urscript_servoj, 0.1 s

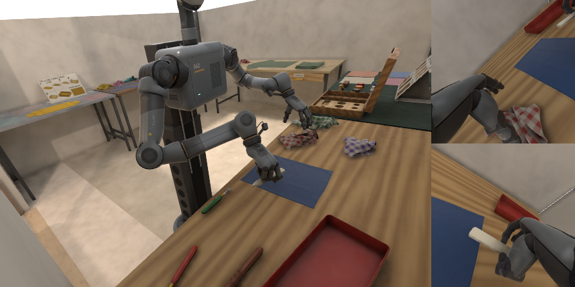R joints 10 36 -46 122 -6 -93 78, 477 -151 885, 1 0 -100, 91 -41 1, 8, tips 17 28 107, 25 62 109, 6 44 64, -13 42 57. L joints -22 54 -8 141 31 -62 26, 418 271 923, 0 -1 -100, -97 24 0, 96, tips 17 13 122, 29 -106 123, 6 -107 125, -18 -107 121. Torso joints 705. Base. Camera 749 -716 1379, -58 66 -47, 78 61 -11
servoj([0.1685, 0.6237, -0.8081, 2.1361, -0.0962, -1.6201, 1.3663]) # right
rq_move(234) # right
set_thumb([0.017, 0.028, 0.107]) # right
set_index([0.025, 0.062, 0.109]) # right
set_middle([0.006, 0.044, 0.064]) # right
set_ring([-0.013, 0.042, 0.057]) # right
servoj([-0.3915, 0.9482, -0.1412, 2.4528, 0.5339, -1.0827, 0.4559]) # left
rq_move(0) # left
set_thumb([0.017, 0.013, 0.122]) # left
set_index([0.029, -0.106, 0.123]) # left
set_middle([0.006, -0.107, 0.125]) # left
set_ring([-0.018, -0.107, 0.121]) # left
set_torso([0.705])
set_base([0.000, 0.000, 0.0000])

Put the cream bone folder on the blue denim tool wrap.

servoj([0.2203, 0.5660, -0.9168, 2.1002, -0.1243, -1.5914, 1.3379]) # right
rq_move(255) # right
set_thumb([0.018, 0.033, 0.106]) # right
set_index([0.025, 0.056, 0.106]) # right
set_ring([-0.013, 0.041, 0.057]) # right
servoj([-0.3920, 0.9476, -0.1423, 2.4516, 0.5327, -1.0808, 0.4554]) # left
set_torso([0.706])
set_base([0.000, 0.000, 0.0001])
